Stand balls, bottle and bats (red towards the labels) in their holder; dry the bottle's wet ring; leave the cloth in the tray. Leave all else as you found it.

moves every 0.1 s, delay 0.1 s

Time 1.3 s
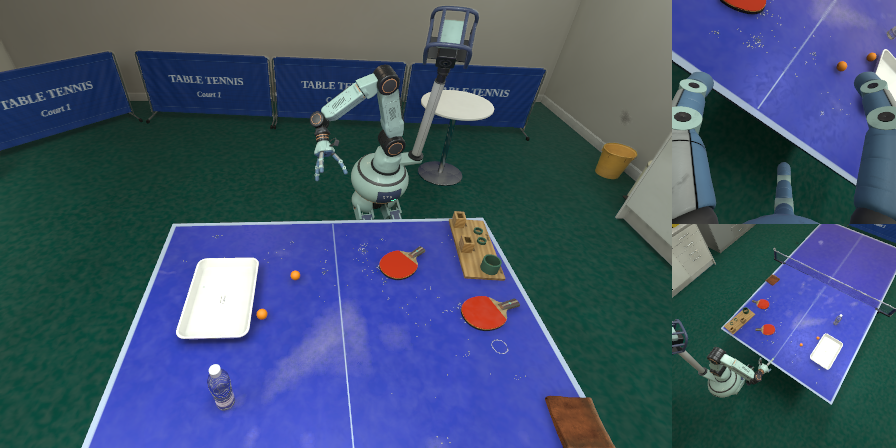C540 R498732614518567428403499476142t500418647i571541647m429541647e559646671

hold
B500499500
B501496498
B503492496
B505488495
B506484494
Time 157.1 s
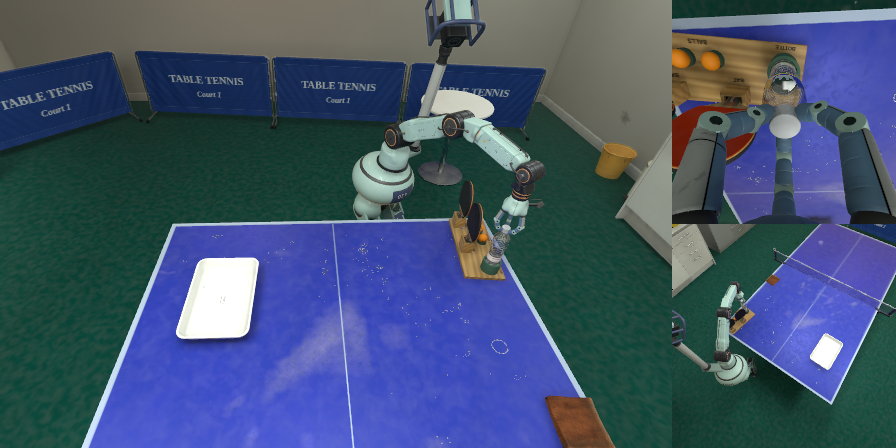C540 R670731523500600500452500412025t500481645i518511646m482510646e627662598

hold
R500505500
R500512500
R500515500
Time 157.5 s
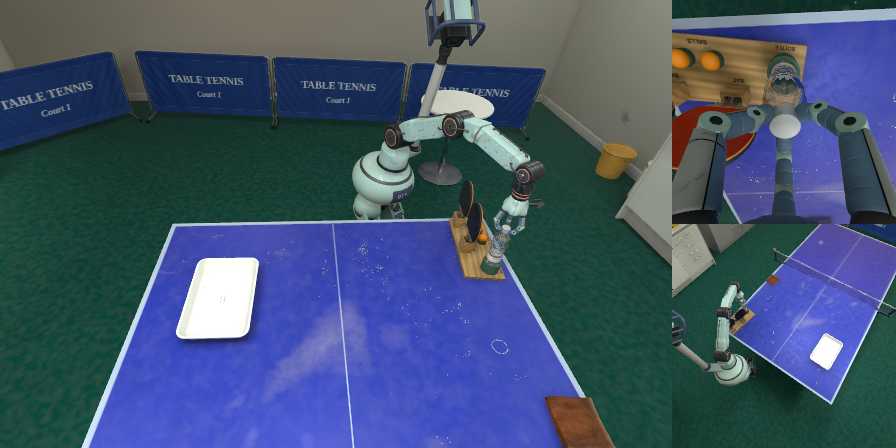C540 R670732523500600500452500412025t500481645i518511646m482510646e627662598

R500515500
R500513500
R500512500t501512495i482489490m517492492
R500507500t500504498i494496497m506497497
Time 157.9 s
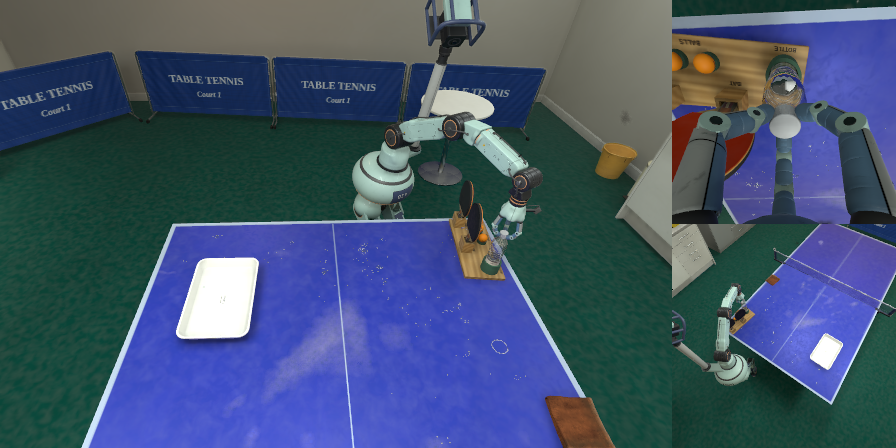C540 R670739523500600500452500412025t500481645i518511646m482510646e627663597

Rt500499500i501500500m499500500
Rt500497500i502502500m497502500
Rt500496500i504503500m496503500
Rt500488500i510506500m489506500
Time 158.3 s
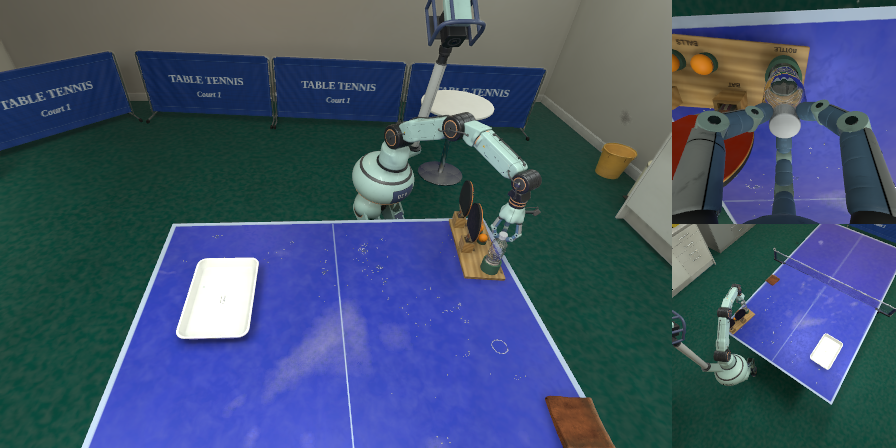C540 R670740523500600500452500412029t500478646i520511646m480511646e627664597

Rt500488500m491505500
Rt500492501
Ri503501501
hold
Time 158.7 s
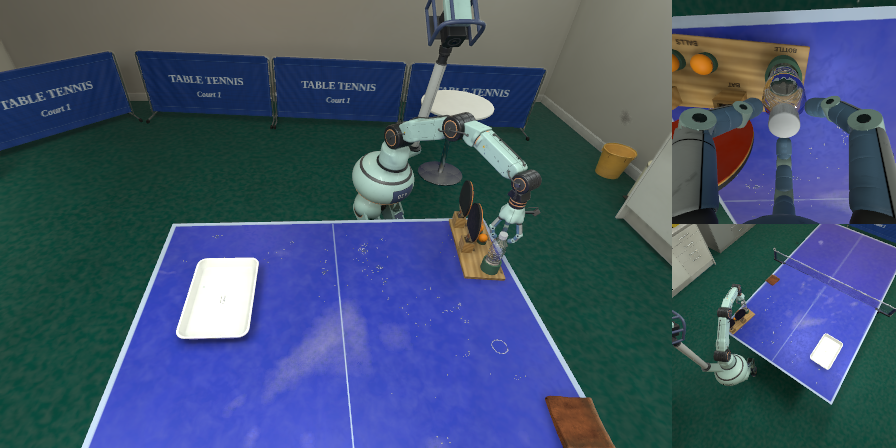C540 R670741523500600500452500412050t500467646i529517646m471516646e627664597

hold
hold
R500492500
R500484501t500494500i505503500m495503501
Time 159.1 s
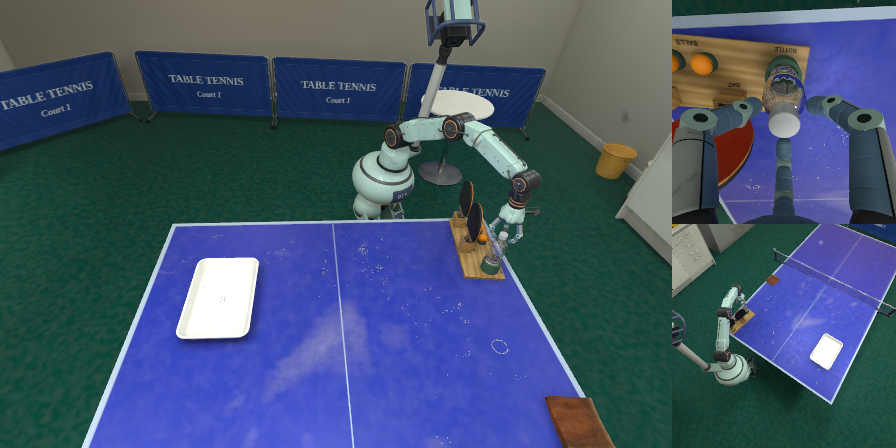C540 R670741523500600500452500412052t500466647i530517647m471517646e627664597

R502477504500499499500t500483500i514508500m486508501
R504473510499498499500
R510474522497497499500m490506500
R516478535495495498500
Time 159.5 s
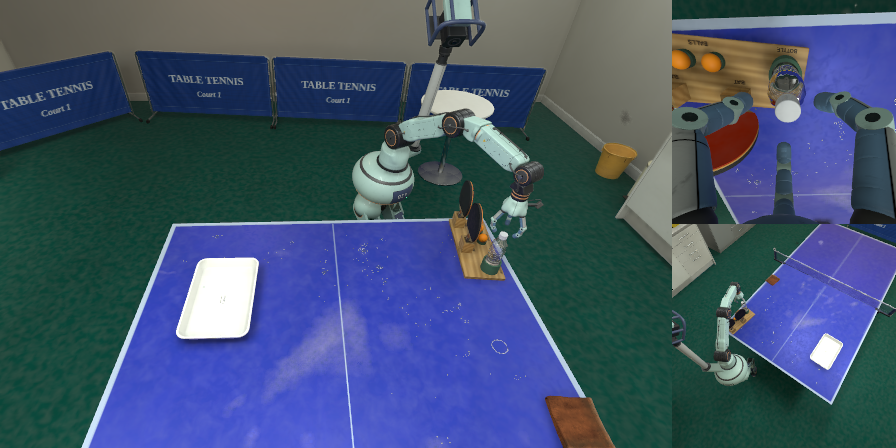C540 R671733524501600499453500412070t500457647i537521647m463521647e626659599

R519485542494494497500
R519491545494493496500
R519497546494492496500
R520501547494492496500
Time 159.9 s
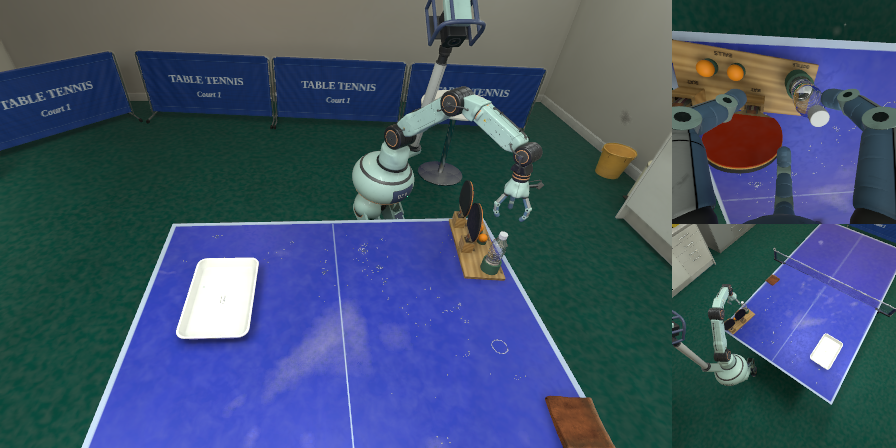C540 R678725539505600492460494409084t500450647i543525647m457525647e624642614

R520504545495492495500
R520506545495491495500
R520507545495491494500
R520506545496491493500
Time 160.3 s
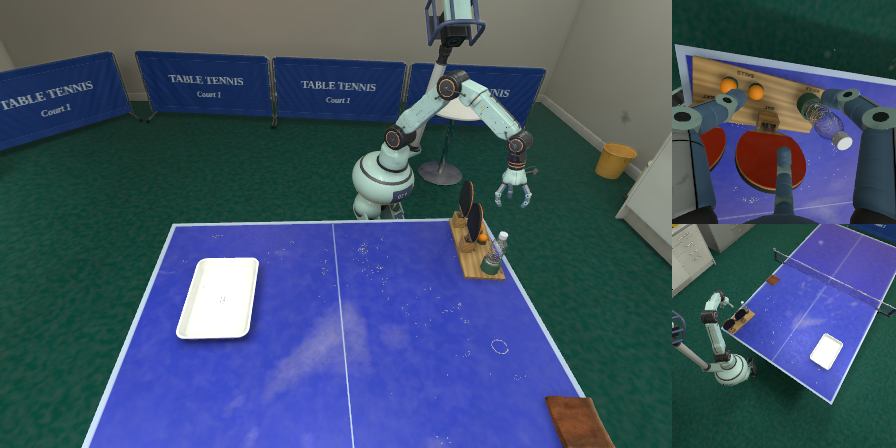C540 R687726561514598483472487405084t500450647i543525647m457525647e621632628

R517504539496491494500
R514503533497492495500
R510502524498495495500
R506501516499497496500
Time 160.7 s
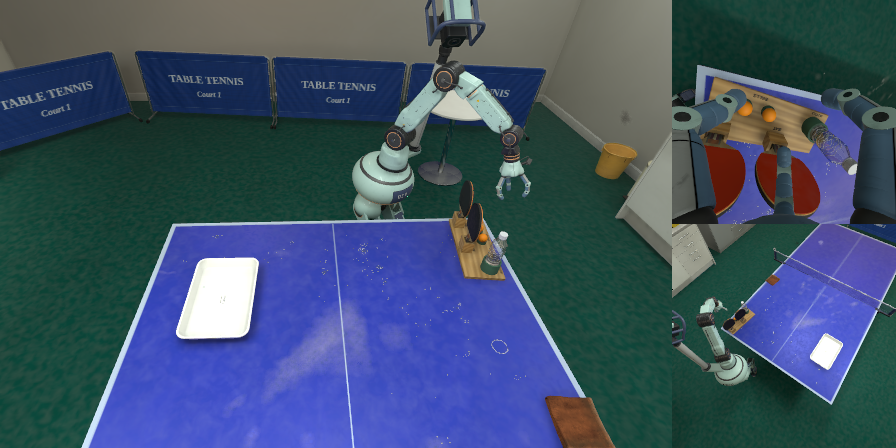C540 R695728579525595479483483403084t500450647i543525647m457525647e618627637

R503500508
R501500502500499500500
hold
hold
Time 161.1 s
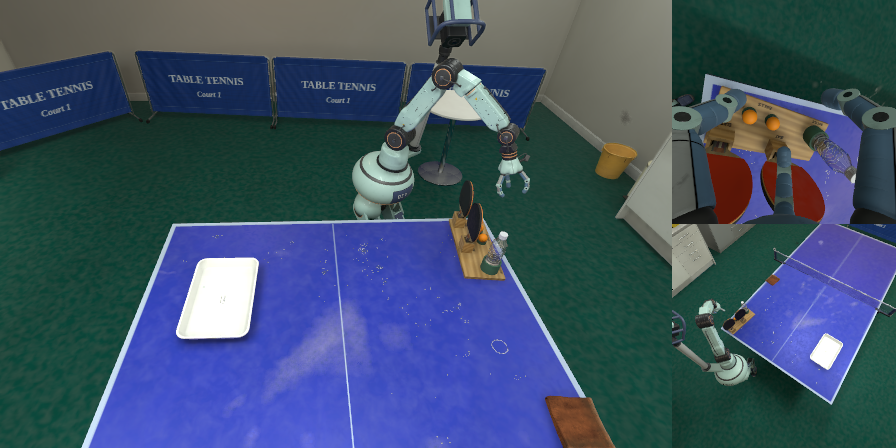C540 R697728583529593479486482403084t500450647i543525647m457525647e617626638

hold
hold
hold
hold
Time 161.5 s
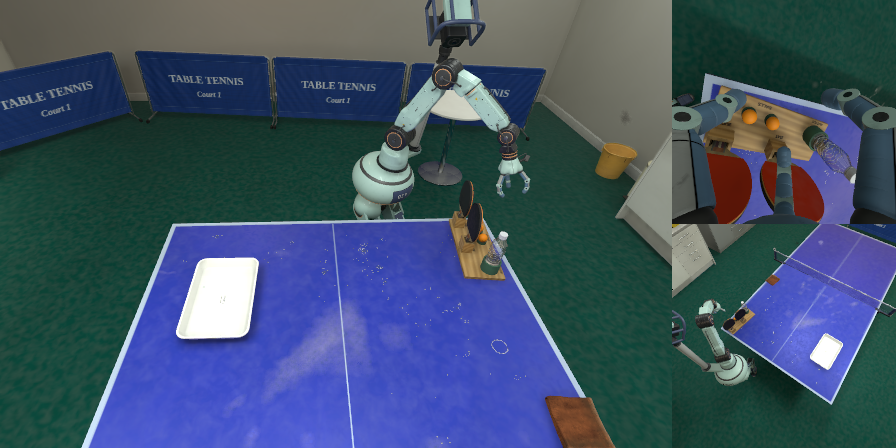C540 R697729583529593479486482403084t500450647i543525647m457525647e617626638

hold
hold
B501503500
B502507500
